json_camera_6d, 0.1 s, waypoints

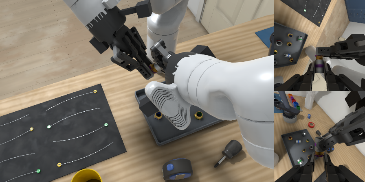R 18 -56 554, 64 68 35, -22 60 -77, 21. L 58 -53 520, -23 -24 94, -64 -70 -33, 22. Camera 664, -2 -52 -85
{"right": {"position": [0.018, -0.056, 0.554], "rotation": [0.733, -0.419, -0.535, -0.216, 0.603, -0.768], "gripper": 0.021}, "left": {"position": [0.058, -0.053, 0.520], "rotation": [-0.735, 0.678, -0.005, -0.640, -0.696, -0.327], "gripper": 0.022}}

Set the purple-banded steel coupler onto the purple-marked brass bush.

{"right": {"position": [0.018, -0.055, 0.554], "rotation": [0.731, -0.419, -0.539, -0.223, 0.599, -0.769], "gripper": 0.000}, "left": {"position": [0.057, -0.052, 0.520], "rotation": [-0.762, 0.647, -0.024, -0.618, -0.738, -0.271], "gripper": 0.000}}
